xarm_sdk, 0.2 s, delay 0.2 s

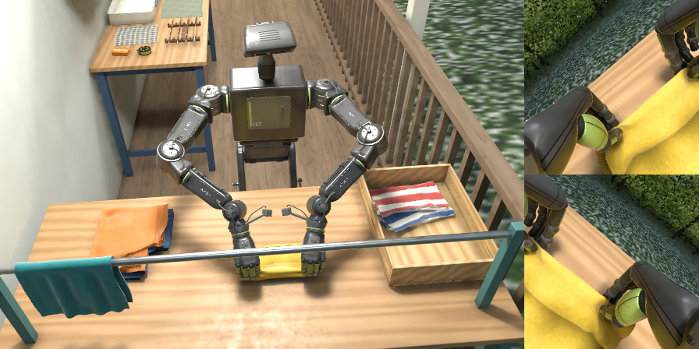R 639 -86 850, 11 11 -99, 97 18 13, 6, tips 17 27 125, 22 48 125, 4 48 126, -12 47 122, -28 49 109. L 639 76 850, 10 -11 -99, -98 18 -12, 2, tips 17 -31 124, 18 -49 125, 3 -47 126, -13 -47 121, -28 -49 109. Base. Camera 1585 -81 2119, -75 2 -66, 6 100 -3
right.set_servo_cartesian([639.5, -85.7, 850.3, 172.6, -4.8, 101.2])
right.set_gripper_position(56)
right.move_thumb(16.9, 26.9, 124.7)
right.move_index(21.8, 48.5, 125.0)
right.move_middle(4.4, 48.0, 125.9)
right.move_ring(-12.3, 47.1, 121.8)
right.move_little(-28.0, 48.7, 109.0)
left.set_servo_cartesian([638.9, 75.8, 849.8, -173.1, -4.9, -101.2])
left.set_gripper_position(16)
left.move_thumb(16.8, -31.0, 124.0)
left.move_index(17.8, -48.9, 124.9)
left.move_middle(2.5, -46.7, 125.5)
left.move_ring(-12.9, -47.0, 121.2)
left.move_little(-27.8, -49.1, 109.3)
base.move(0.0, 0.0, 0.0)

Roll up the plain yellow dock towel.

right.set_servo_cartesian([635.2, -88.7, 863.0, 162.5, -2.8, 101.1])
right.set_gripper_position(0)
right.move_thumb(17.4, 52.1, 116.7)
right.move_index(19.2, 35.0, 119.1)
right.move_middle(4.8, 40.8, 122.0)
right.move_ring(-12.2, 47.1, 121.6)
right.move_little(-27.9, 49.4, 109.0)
left.set_servo_cartesian([634.5, 79.1, 862.3, -162.9, -2.5, -101.0])
left.set_gripper_position(2)
left.move_thumb(17.6, -51.5, 117.1)
left.move_index(19.4, -35.8, 119.2)
left.move_middle(4.4, -40.6, 122.2)
left.move_ring(-12.8, -47.7, 121.6)
left.move_little(-27.8, -49.3, 109.3)
